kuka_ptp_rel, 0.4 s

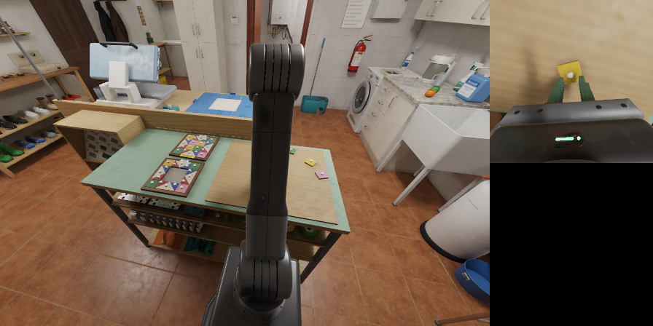R joints -9 37 96 0 46 -7, 511 3 62, 0 0 -100, 26 -97 0, 28. Torso joints 478. Base. Head 11 42. Camera -86 17 666, 73 15 -67, 20 -98 0

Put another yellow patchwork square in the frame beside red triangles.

PTP_REL {A1 -0.14, A2 0.06, A3 -0.08, A4 0.00, A5 0.03, A6 0.14}
